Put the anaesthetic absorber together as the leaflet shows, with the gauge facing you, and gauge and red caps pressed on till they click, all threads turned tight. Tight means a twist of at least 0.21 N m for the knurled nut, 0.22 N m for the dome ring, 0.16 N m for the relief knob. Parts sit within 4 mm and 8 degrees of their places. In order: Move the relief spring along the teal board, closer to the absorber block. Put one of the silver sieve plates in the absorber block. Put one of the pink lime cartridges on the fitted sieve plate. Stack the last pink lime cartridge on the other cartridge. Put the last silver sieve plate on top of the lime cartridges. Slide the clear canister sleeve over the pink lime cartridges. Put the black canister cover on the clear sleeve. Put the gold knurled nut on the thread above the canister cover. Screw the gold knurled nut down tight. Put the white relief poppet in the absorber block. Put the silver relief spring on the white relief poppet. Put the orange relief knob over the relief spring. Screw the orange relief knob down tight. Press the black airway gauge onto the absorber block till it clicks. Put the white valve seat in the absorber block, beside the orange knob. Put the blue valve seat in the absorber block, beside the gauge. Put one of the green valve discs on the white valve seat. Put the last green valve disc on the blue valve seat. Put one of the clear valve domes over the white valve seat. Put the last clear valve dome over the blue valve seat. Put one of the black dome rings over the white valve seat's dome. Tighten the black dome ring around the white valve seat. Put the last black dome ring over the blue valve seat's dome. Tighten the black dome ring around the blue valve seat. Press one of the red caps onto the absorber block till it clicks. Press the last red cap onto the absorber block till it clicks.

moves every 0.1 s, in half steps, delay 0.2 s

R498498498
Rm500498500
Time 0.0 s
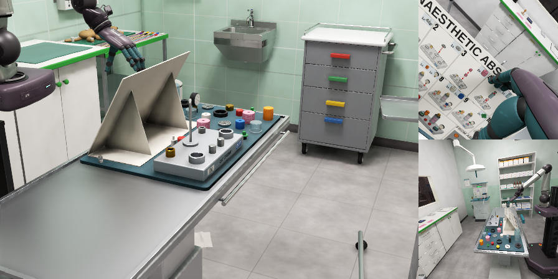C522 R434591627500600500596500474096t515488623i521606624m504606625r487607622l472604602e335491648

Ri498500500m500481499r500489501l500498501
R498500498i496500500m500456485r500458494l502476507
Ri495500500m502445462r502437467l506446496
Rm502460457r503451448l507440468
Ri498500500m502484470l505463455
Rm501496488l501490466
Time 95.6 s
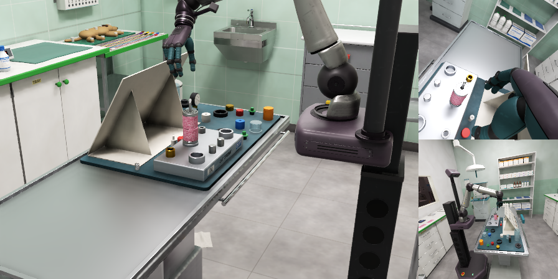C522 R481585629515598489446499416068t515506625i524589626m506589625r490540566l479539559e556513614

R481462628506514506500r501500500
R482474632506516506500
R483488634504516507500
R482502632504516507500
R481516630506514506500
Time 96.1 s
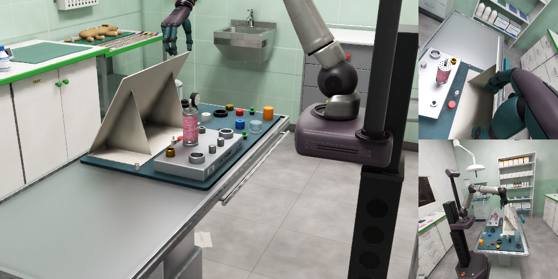C522 R477578654511599491438500421068t515506625i524588626m506589625r490540566l479539559e550520625

R480530629506516506500
R479544624506516506500
R481560616506516506500e468580574
R481572609506514506500
R480586597506514506500
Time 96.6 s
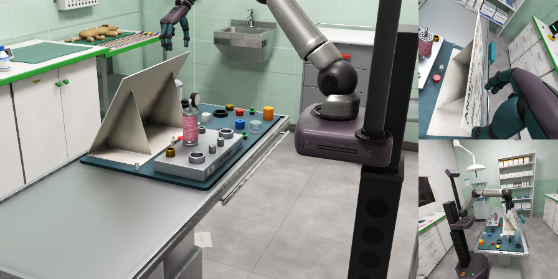C522 R471584684505600494429500430068t515506625i524588626m506589625r490540566l479539559e543534642

R482596589506514506500
R483604576506514506500
R484608563506514506500
R488602547506512506500
R491588530505510504500
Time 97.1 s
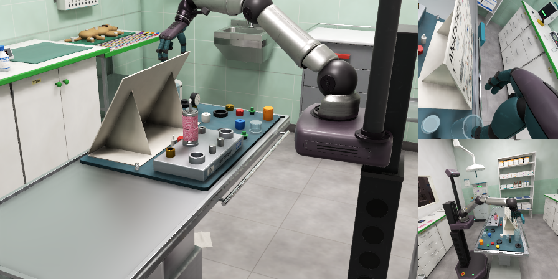C522 R468602701502600497423500436068t515506625i524588626m506589625r490540566l479539559e539550654

R497556514
R501528504503504501500
R503508501
hold
hold
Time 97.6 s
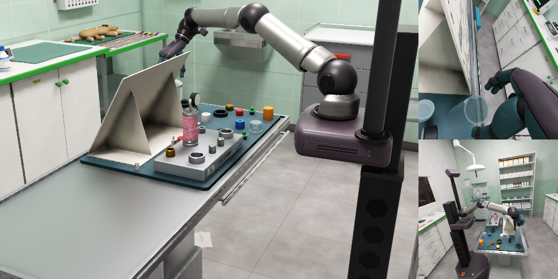C522 R466617706500600499419500441068t515506625i524588626m506589625r490540566l479539559e538555656

hold
hold
hold
R501498494
hold
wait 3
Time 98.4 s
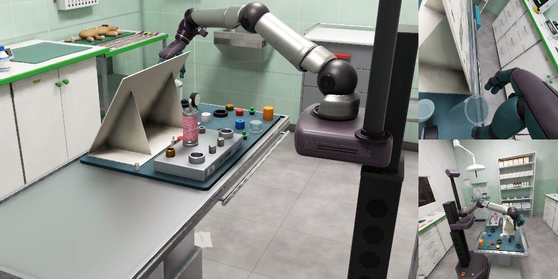C522 R466617706500600500419500441068t515506625i524588626m506589625r490540566l479539559e538554656

R501512497
R498528497501500502500
R498538497
R501536497
R502534499
R503530498
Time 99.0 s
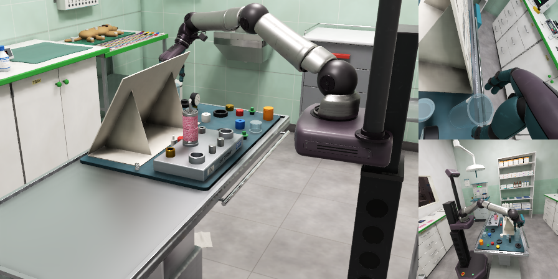C522 R465622706500600500419500441068t515506625i524588626m506589625r490540566l479539559e538555656

R502522499
hold
hold
hold
hold
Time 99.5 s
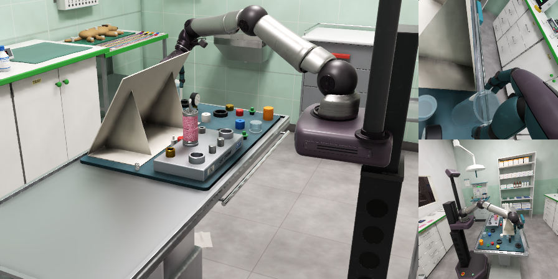C522 R465626706500600500419500441068t515506625i524588626m506589625r490540566l479539559e537557656

Rt500504500i500496500m500495500
R501500497
Ri500496500m500495500
Rt500504500i500495500m500495500
Rm500495500
Rt500504500i500495500m500495500
Rt500499500i500495500m500495500
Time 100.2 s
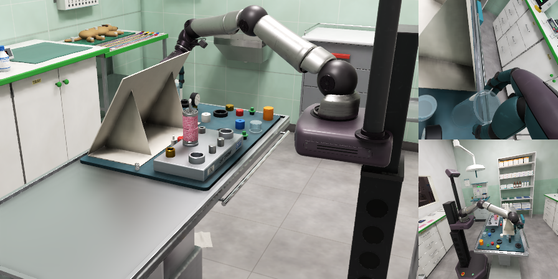C522 R465626706500600500419500441056t515511625i524581626m506581625r490540566l479539559e537557656

Rt500501500i500499500m500499500
R503490498t500509499i500498499m500497499r500500499l500500499
R504478499t501517498i499496499m500495498r500500497l500500497
R504456499t501519498i499493499m500492498
R507432500t501517498i499492499r500500497l501500497e503482493
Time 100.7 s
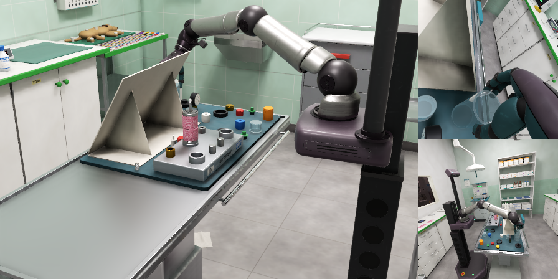C522 R465626706500600500419500441053t515511624i524579625m506579625r491540565l479539559e538556656

R516410499t501518498i499490499m500489498r500500497e509470489
R531390499500502500500l501501498e517454486
R547380498m500490498r500500497l500500498
R565378493
R577384482r499500497l500500498
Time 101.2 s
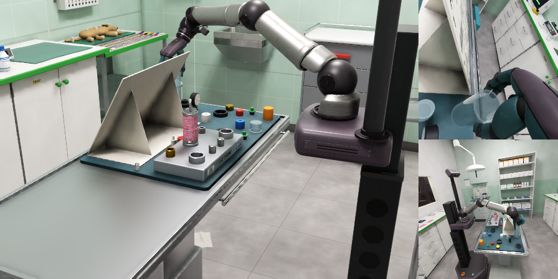C522 R469607706499600500419500442051t515512624i524579625m506578625r491540560l479540554e541548654

R587394469
R589404450
R588416430500502500500r500501499l500501499
R580428411
R572438395499502498500e560412398
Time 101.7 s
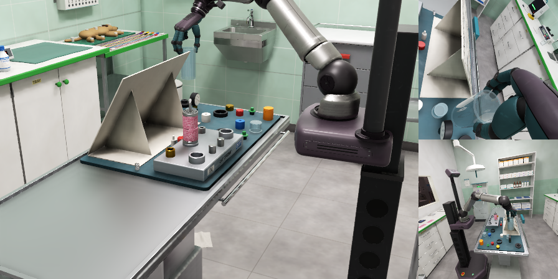C522 R484587701499600500419500442051t515512624i524579625m506578625r490540558l479540552e552527642

R559450382499502498500r500502499l500501499
R546458374
R533466368
R525472364499502498500
R514478361
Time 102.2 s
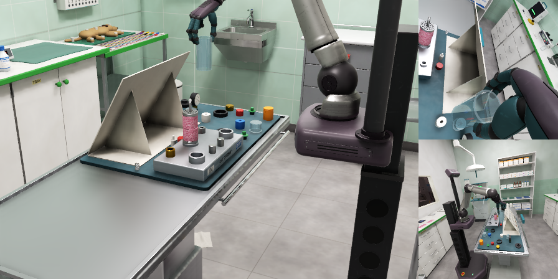C522 R497576678499600500418500443051t515512624i524579625m506578625r490542556l478542551e566511621

R505482360500502500500
R498486360
R491490360
R485494361
R480496362
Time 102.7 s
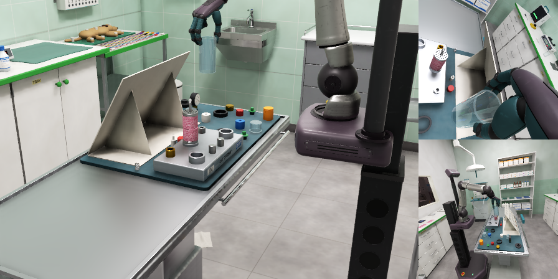C522 R498572646500600501417500444051t515512624i524578625m506578625r490542556l478542551e583504605

R476498362
R470502364
R465506367498498501500
R461510372498496501500
R465520389
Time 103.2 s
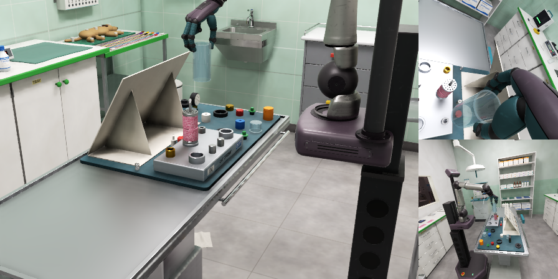C522 R492572617500600501417500444051t515512624i524578625m506578625r490542556l478542551e592503601

R471532416500494500500
R482532447
R491522475
R499508491499498503500
hold
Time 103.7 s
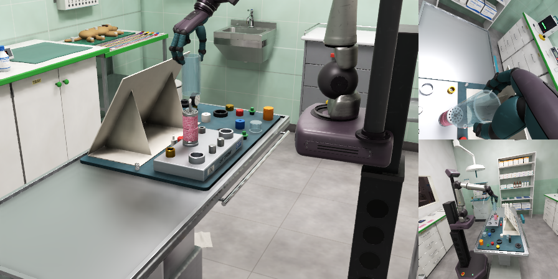C522 R486578600500600501419501442051t515512624i524578625m506578625r490542556l478542551e590503601

hold
R504498502
R502500503
R501504504501500497500
R502510506
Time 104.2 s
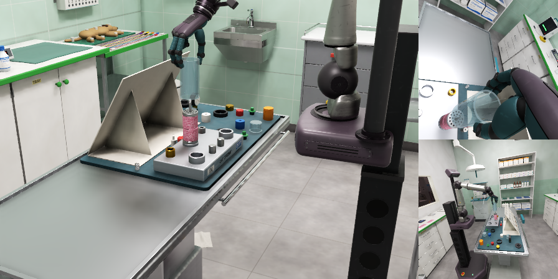C522 R486578600499600500419500441051t515512624i524578625m506578625r490542556l478542551e590503601

R501516504
R502518503
hold
R504506502
hold
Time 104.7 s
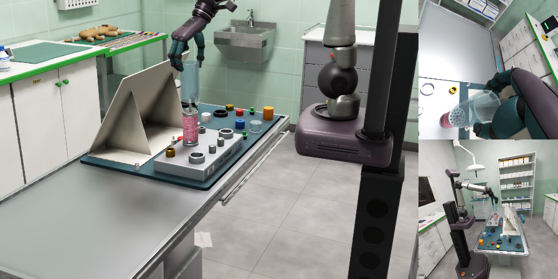C522 R486581600501600501419501441051t515512624i524578625m506578625r490542556l478542551e588503601

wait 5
R502500503
hold
hold
R504498502
hold
hold
R503524501
R503548501
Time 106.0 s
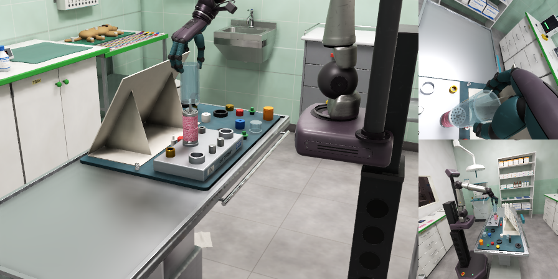C522 R486581601501600501419501441051t515512624i524578625m506578625r490542556l478542551e588503601

R503570501
R501576502
R504578502
R504580502
R503578501
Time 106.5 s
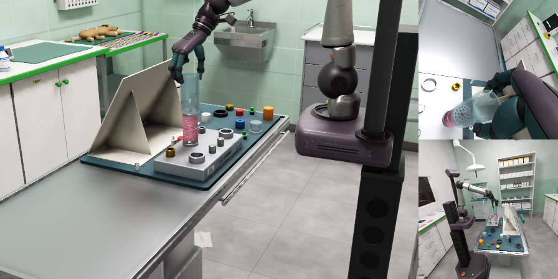C522 R486593601501600501419501441051t515512624i524578625m506578625r490542556l478542551e583504602

R503578501
R503572501
R504564502
R504552502
R503538501
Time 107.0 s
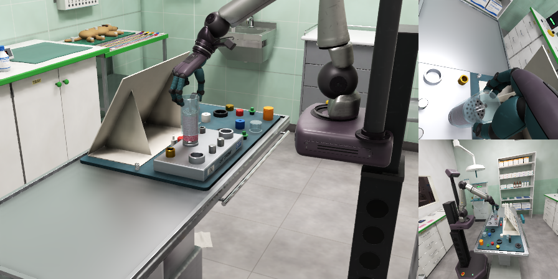C522 R486611601501600501419501441051t515512624i524578625m506578625r490542556l478542551e575506604

R503522501
hold
R504502502
hold
hold
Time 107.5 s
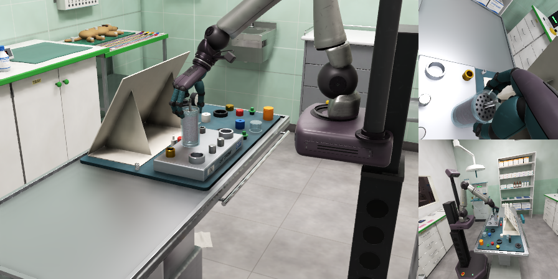C522 R486616601501600501419501441051t515512624i524578625m506578625r490542556l478542551e571507605

Rt500514498i499493499m500493498r500501500
R501500502500498500500t500505500i500498500m500498500
Rt500499500i500501500m500501500r500499500
Rt500497500i500503500m500503500r500499500
Rt500495500i500505500m500505500
R503500501t500492500i500509500m500510500r500499504l500498504
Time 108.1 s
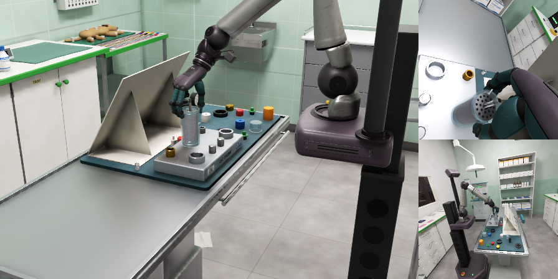C522 R486616601500600501420501440055t515510624i524580625m506580625r490542556l478542551e571507605

Rt500496500i500507500m500507500l500499503
Ri500503500r500499507l501498505
R503490501l500500503
R503476501r500500504l500500503
R504458507500502500500l500500502
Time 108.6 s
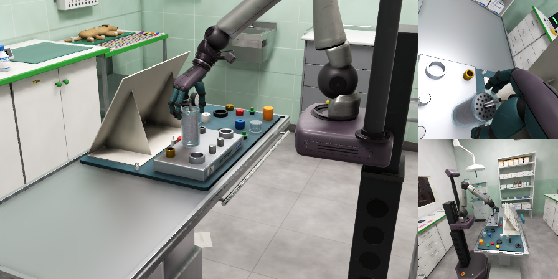C522 R486616601501600501420501440069t515505624i524588625m506588625r490540563l478540556e571507605

R507440517500506500500r500500502
R513444544500514500500l501499502
R520464580500522500500
R527494614500526500500
R530516629500524500500e491502511
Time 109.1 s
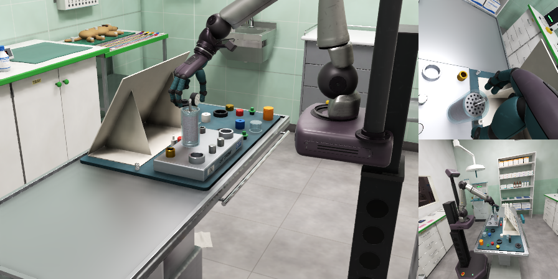C522 R487607607500600501416501446069t515505624i524588625m506588625r490540566l479539559e578505604

R532528635500520500500
R530532636500518500500
R527532635500516500500
R526532637500514500500
R522532639500512500500
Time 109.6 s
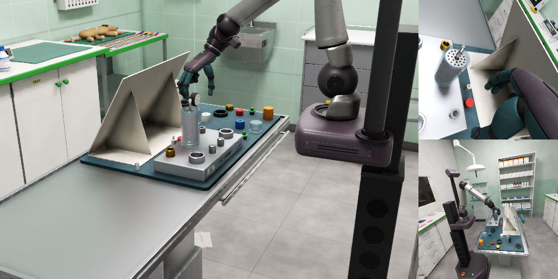C522 R493612635501600500409501459069t515505624i524588625m506588625r490540566l479539559e574506609

R520532638500510500500
R517530638500508500500
R512528638501508502500
R508526639
R503524639501506502500e451550575
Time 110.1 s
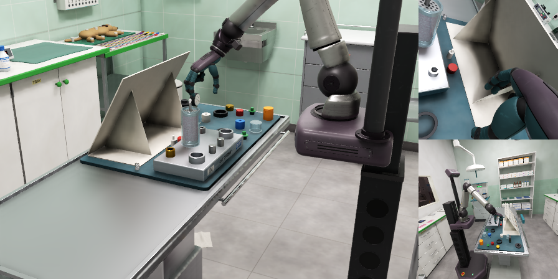C522 R496618664501600500406501466069t515505624i524588625m506588625r490540566l479539559e563512622

R498522638500504500500
R491522638500504500500
R483522638500504500500
R475522636
R463520632501504502500
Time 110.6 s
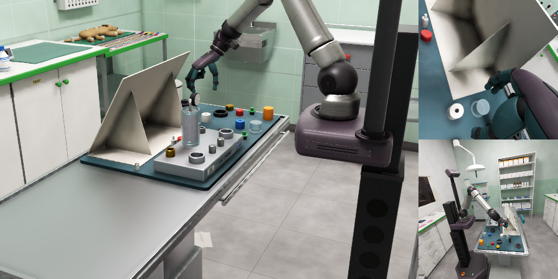C522 R495623693500600499405500469069t515505624i524588625m506588625r490540566l479539559e554524639

R452522627
R441526618501504502500
R431532610501504502500
R433542590501506502500
R441554563501508502500
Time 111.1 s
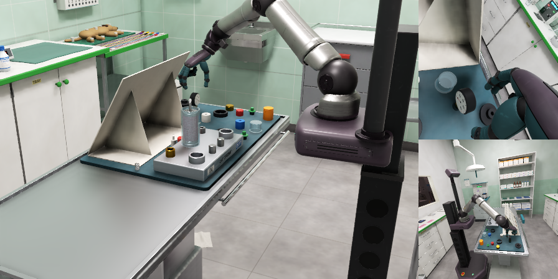C522 R483629722500600499404500472069t515505624i524588625m506588625r490540566l479539559e547546658

R459550536503508501500
R477532515
hold
hold
hold
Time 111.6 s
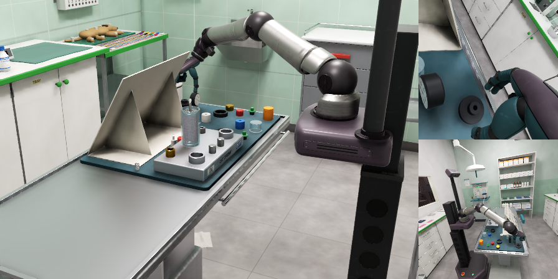C522 R476637729500600500403500475069t515505624i524588625m506588625r490540566l479539559e544563665

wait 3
R501496497
R499496496
hold
R501498494
hold
hold
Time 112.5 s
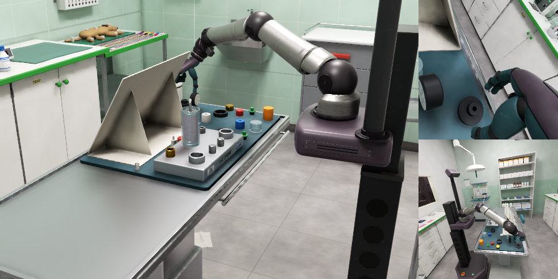C522 R476637729500600500403500475069t515505624i524588625m506588625r490540566l479539559e543562665

hold
R501518494t500512500i500488500m500488500
R500536493498500501500e490520499
R500548493t500511500i500488500m500488500
R502544496t500509500i500495500m500495500
